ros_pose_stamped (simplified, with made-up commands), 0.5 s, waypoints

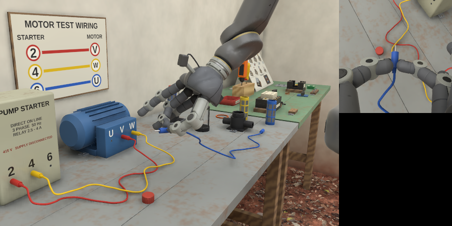R 481 243 150, 32 62 -72, 91 -41 6, 5, tips 0 -16 158, 30 95 176, 0 12 161, -30 95 176. Base. Camera 21 794 372, 62 -75 -25, -77 -64 1
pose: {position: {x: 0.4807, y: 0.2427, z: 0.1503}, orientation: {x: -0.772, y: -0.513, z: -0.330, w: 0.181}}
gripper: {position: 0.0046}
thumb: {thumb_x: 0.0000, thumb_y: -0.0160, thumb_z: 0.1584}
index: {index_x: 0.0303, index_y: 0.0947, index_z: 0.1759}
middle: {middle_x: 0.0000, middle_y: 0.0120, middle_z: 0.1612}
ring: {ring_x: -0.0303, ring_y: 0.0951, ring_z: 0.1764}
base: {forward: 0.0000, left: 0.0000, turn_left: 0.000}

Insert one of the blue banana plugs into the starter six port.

pose: {position: {x: 0.5485, y: 0.2855, z: 0.1631}, orientation: {x: -0.860, y: -0.348, z: -0.344, w: 0.142}}
gripper: {position: 0.0000}
thumb: {thumb_x: 0.0000, thumb_y: 0.0081, thumb_z: 0.1406}
index: {index_x: 0.0303, index_y: 0.0948, index_z: 0.1758}
middle: {middle_x: 0.0000, middle_y: -0.0253, middle_z: 0.1289}
ring: {ring_x: -0.0303, ring_y: 0.0950, ring_z: 0.1765}
base: {forward: 0.0001, left: 0.0000, turn_left: 0.000}
